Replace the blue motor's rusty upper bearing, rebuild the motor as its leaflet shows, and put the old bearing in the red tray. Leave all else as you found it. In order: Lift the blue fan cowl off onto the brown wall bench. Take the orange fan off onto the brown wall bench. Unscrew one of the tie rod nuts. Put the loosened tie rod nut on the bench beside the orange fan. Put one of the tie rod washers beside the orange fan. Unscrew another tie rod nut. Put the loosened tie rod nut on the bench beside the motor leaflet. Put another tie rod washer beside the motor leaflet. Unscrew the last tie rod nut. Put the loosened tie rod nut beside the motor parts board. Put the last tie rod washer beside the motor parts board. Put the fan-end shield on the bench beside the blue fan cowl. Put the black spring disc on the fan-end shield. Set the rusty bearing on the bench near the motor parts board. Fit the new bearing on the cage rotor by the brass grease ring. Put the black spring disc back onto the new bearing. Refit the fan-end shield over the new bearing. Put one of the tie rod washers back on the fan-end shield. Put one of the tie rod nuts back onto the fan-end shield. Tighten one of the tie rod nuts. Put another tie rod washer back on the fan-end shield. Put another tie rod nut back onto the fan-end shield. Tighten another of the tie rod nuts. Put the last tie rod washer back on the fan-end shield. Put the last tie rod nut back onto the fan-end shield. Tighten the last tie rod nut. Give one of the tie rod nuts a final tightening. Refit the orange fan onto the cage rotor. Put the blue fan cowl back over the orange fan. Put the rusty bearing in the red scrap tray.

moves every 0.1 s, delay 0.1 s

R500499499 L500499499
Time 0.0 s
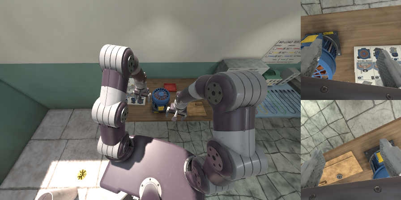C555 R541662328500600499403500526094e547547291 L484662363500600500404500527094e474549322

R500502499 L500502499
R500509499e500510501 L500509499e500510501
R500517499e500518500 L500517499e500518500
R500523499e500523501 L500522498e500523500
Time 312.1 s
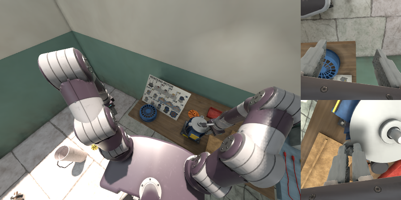C555 R602683309500600500490500599012e586561290 L431659339500600500427500569080e448543305

R500501499501559500500
R500501499501560500500
R500501499501560500500
R500501499501559500500
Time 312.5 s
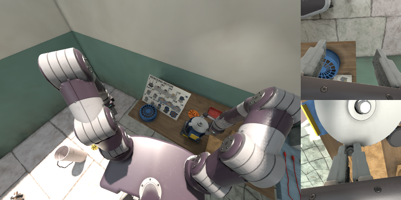C555 R602683309500600500570500572012e586561290 L431659339500600500427500569080e448543305

R500501499501555500500
R500501499501536500500
hold
R500501499500503500500
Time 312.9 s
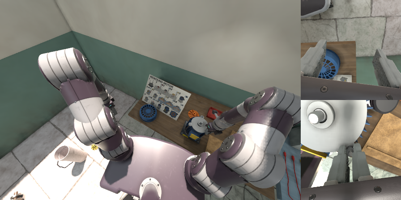C555 R602683309500600500600500507012e586561290 L431659339500600500427500569080e448543305

hold
hold
R500500499
hold
hold
hold
R500499499
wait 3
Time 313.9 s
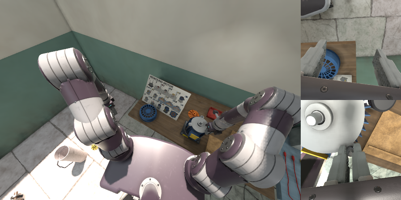C555 R602683309500600500600500505012e585561289 L431659339500600500427500569080e448543305

R500499499500500500514
R500499499500500500509
hold
R500500499500485500500
R500500499500461500500
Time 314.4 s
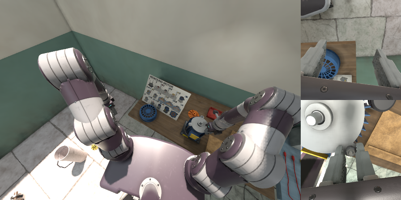C555 R602683309500600500600500505021e585561289 L431659339500600500427500569080e448543305

R500499499500446500500
R500499499500442500500
R500500499500441500500
R500500499500441500500
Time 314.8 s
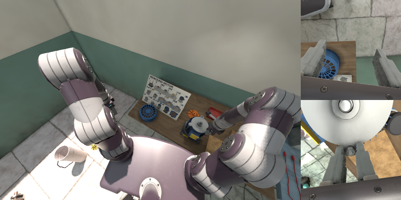C555 R602683309500600500574500567021e586561289 L431659339500600500427500569080e448543305

R499499499500442500500
R499499499500442500500
R500500499500441500500
R500500499500441500500
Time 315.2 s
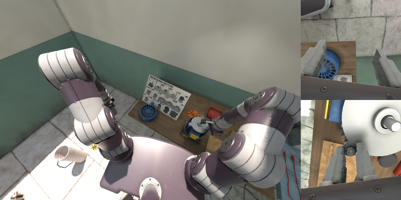C555 R601683309500600500496500600021e586561289 L431659339500600500427500569080e448543305

R500499499500441499500
R500499499500441499500
R500499499499441500500
R500499499499442500500
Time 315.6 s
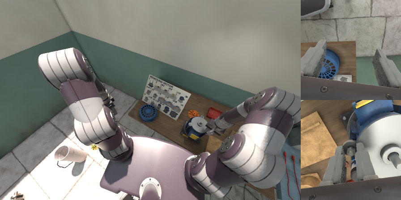C555 R602683309500600500420500561021e585561289 L431659339500600500427500569080e448543305

R500499499500442500500
R500500499500441500500
R500500499500441499500
R500499499500441499500
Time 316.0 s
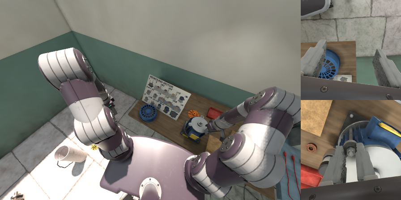C555 R602683309500600500402500478021e586561290 L431659339500600500427500569080e448543305

R500499499500441500500
R500499499500442500500
R500500499500442500500
R500500499500441500500
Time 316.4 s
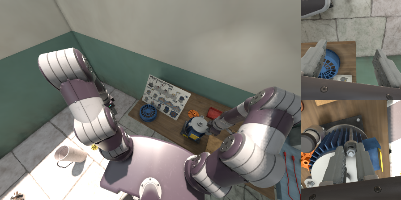C555 R602683309500600500454500411021e586561290 L431659339500600500427500569080e448543305

R500499499500441500500
R500499499500442499500
R499499499500457499500
R499499499500479500500
